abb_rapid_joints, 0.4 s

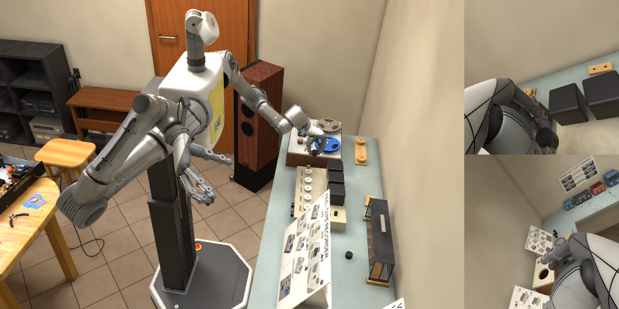R joints -45 66 108 144 -106 104 -49, 258 -532 669, 92 -9 -39, -16 -97 -16, 104, tips 9 -10 133, 25 112 135, 7 113 135, -11 113 131. L joints 14 43 -44 127 4 -97 82, 508 267 190, -1 -1 -100, -89 -46 1, 18, tips 15 -31 134, 26 -67 135, 7 -64 135, -11 -47 60. Torso joints 913. Base. Camera 444 -1246 1305, -17 78 -61, 98 20 -1
T_ROB_R: MoveAbsJ [-45.1,65.7,108.1,144.0,-106.1,104.1,-49.2], vmax, fine, tool0;
T_ROB_R: g_MoveTo 103.7;
T_ROB_R: Set_thumb [8.8,-10.0,133.1];
T_ROB_R: Set_index [24.9,112.2,134.9];
T_ROB_R: Set_middle [6.5,112.7,135.3];
T_ROB_R: Set_ring [-11.4,113.1,131.3];
T_ROB_L: MoveAbsJ [14.0,42.9,-44.4,126.8,3.7,-96.8,82.0], vmax, fine, tool0;
T_ROB_L: g_MoveTo 18.1;
T_ROB_L: Set_thumb [15.4,-31.4,134.0];
T_ROB_L: Set_index [25.7,-66.9,135.0];
T_ROB_L: Set_middle [7.0,-64.3,134.9];
T_ROB_L: Set_ring [-10.6,-47.0,60.3];
Set_torso [912.8];
Set_base [0.0,0.0,0.0];

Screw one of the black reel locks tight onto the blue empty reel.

T_ROB_R: MoveAbsJ [-45.1,65.8,108.1,144.0,-106.1,104.2,-49.1], vmax, fine, tool0;
T_ROB_R: Set_thumb [8.8,-9.9,133.1];
T_ROB_L: MoveAbsJ [13.6,45.9,-35.4,118.9,8.1,-96.5,86.4], vmax, fine, tool0;
T_ROB_L: g_MoveTo 2.9;
T_ROB_L: Set_thumb [15.4,-50.3,128.0];
T_ROB_L: Set_index [23.7,-57.0,131.6];
T_ROB_L: Set_middle [6.6,-56.8,131.8];
T_ROB_L: Set_ring [-10.6,-46.3,60.4];
Set_base [0.0,-0.1,0.0];
